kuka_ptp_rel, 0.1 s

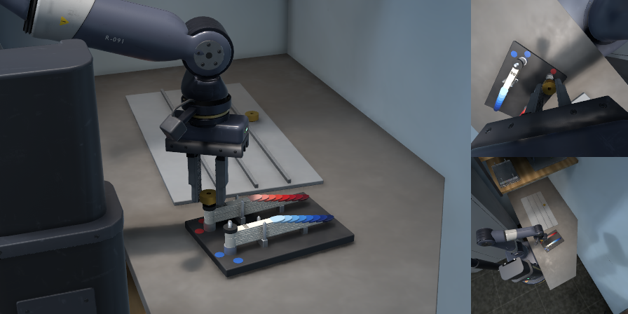R joints 98 -6 113 0 73 113, 24 -244 855, -1 0 -100, 51 86 0, 25. Torso joints 293. Base. Camera -954 25 1402, 86 -27 -43, -31 -95 -1

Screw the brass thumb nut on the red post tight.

PTP_REL {A1 0.01, A2 -0.02, A3 0.03, A4 0.02, A5 -0.04, A6 10.95}
GRIP(19.5)
